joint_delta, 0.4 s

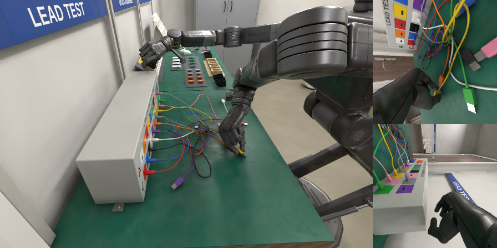R joints 82 40 -70 59 144 -39 -123, 734 -198 173, 80 29 -52, -9 92 38, 6, tips 17 31 106, 18 62 108, 6 43 74, -10 40 66, -21 39 59. L joints 108 16 -123 113 75 -101 106, 396 168 16, -33 50 -80, -91 -40 12, 0, tips 15 -35 124, 16 -56 125, 7 -44 71, -10 -40 63, -21 -40 57. Torso joints 222. Base. Camera 572 623 431, -2 -83 -56, -100 4 -2

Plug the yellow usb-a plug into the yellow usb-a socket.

R500500500500500500500499t500499500i500500500m500500500r500500500l500500500 L500492493504487491522501t500501500i500499500m500500500l500500500 B500500500
